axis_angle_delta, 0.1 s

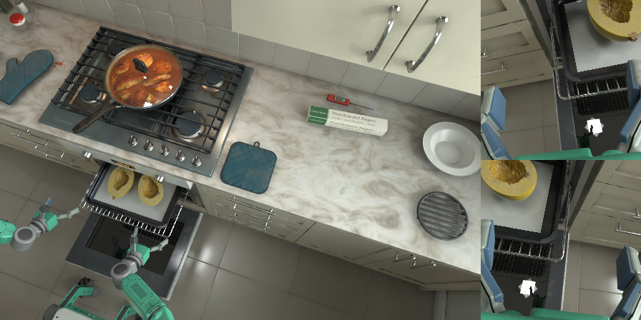R 591 -258 723, 82 2 -57, 1 -100 -1, 116. L 581 157 721, 82 1 -58, 2 -100 0, 116. Base. Camera 503 -681 2067, 36 13 -92, 34 -94 0

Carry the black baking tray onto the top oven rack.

done
